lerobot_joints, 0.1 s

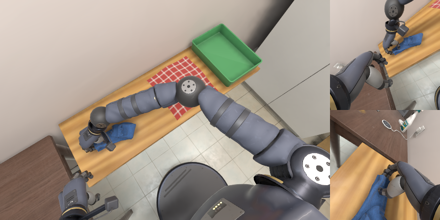R joints 84 -1 -105 60 107 -40 -24, 567 152 17, -1 -2 -100, 23 97 -2, 36, tips 15 20 124, 23 71 125, 7 69 125, -10 40 66, -21 39 60. L joints 71 71 -67 143 57 -81 64, 411 219 153, 0 0 -100, -99 13 0, 50, tips 15 -14 124, 24 -79 126, 6 -79 125, -10 -40 66, -21 -40 59. Torso joints 640. Base. Camera 283 5 751, 26 -23 -94, -68 -73 -1
{"right_j1.pos": 83.8, "right_j2.pos": -0.9, "right_j3.pos": -105.4, "right_j4.pos": 59.7, "right_j5.pos": 106.8, "right_j6.pos": -39.8, "right_j7.pos": -23.8, "right_grip.pos": 37, "right_thumb_x.pos": 14.8, "right_thumb_y.pos": 19.6, "right_thumb_z.pos": 124.5, "right_index_x.pos": 23.4, "right_index_y.pos": 71.1, "right_index_z.pos": 125.1, "right_middle_x.pos": 6.6, "right_middle_y.pos": 69.3, "right_middle_z.pos": 125.4, "right_ring_x.pos": -9.8, "right_ring_y.pos": 40.4, "right_ring_z.pos": 65.8, "right_little_x.pos": -21.0, "right_little_y.pos": 38.8, "right_little_z.pos": 59.7, "left_j1.pos": 70.8, "left_j2.pos": 70.8, "left_j3.pos": -67.1, "left_j4.pos": 143.0, "left_j5.pos": 57.2, "left_j6.pos": -81.2, "left_j7.pos": 63.9, "left_grip.pos": 52, "left_thumb_x.pos": 15.2, "left_thumb_y.pos": -14.0, "left_thumb_z.pos": 124.4, "left_index_x.pos": 24.0, "left_index_y.pos": -79.2, "left_index_z.pos": 125.7, "left_middle_x.pos": 6.2, "left_middle_y.pos": -79.4, "left_middle_z.pos": 125.5, "left_ring_x.pos": -9.9, "left_ring_y.pos": -40.0, "left_ring_z.pos": 65.7, "left_little_x.pos": -21.2, "left_little_y.pos": -39.6, "left_little_z.pos": 59.3, "t1.pos": 639.9, "forward.pos": 0.0, "left.pos": 0.0, "turn_left.pos": 0.0}

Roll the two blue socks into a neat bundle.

{"right_j1.pos": 83.7, "right_j2.pos": -0.9, "right_j3.pos": -105.4, "right_j4.pos": 59.6, "right_j5.pos": 106.8, "right_j6.pos": -39.6, "right_j7.pos": -23.9, "right_grip.pos": 28, "right_thumb_x.pos": 14.9, "right_thumb_y.pos": 24.0, "right_thumb_z.pos": 124.5, "right_index_x.pos": 23.4, "right_index_y.pos": 67.1, "right_index_z.pos": 125.1, "right_middle_x.pos": 6.6, "right_middle_y.pos": 64.3, "right_middle_z.pos": 125.4, "right_ring_x.pos": -9.8, "right_ring_y.pos": 40.5, "right_ring_z.pos": 66.0, "right_little_x.pos": -20.8, "right_little_y.pos": 39.4, "right_little_z.pos": 59.6, "left_j1.pos": 70.8, "left_j2.pos": 70.8, "left_j3.pos": -67.1, "left_j4.pos": 142.9, "left_j5.pos": 57.2, "left_j6.pos": -81.1, "left_j7.pos": 63.9, "left_grip.pos": 52, "left_thumb_x.pos": 14.8, "left_thumb_y.pos": -14.1, "left_thumb_z.pos": 124.0, "left_index_x.pos": 23.9, "left_index_y.pos": -79.4, "left_index_z.pos": 125.8, "left_middle_x.pos": 6.1, "left_middle_y.pos": -79.8, "left_middle_z.pos": 125.1, "left_ring_x.pos": -9.9, "left_ring_y.pos": -39.9, "left_ring_z.pos": 65.7, "left_little_x.pos": -20.9, "left_little_y.pos": -39.6, "left_little_z.pos": 59.4, "t1.pos": 639.7, "forward.pos": 0.0, "left.pos": 0.0, "turn_left.pos": 0.0}
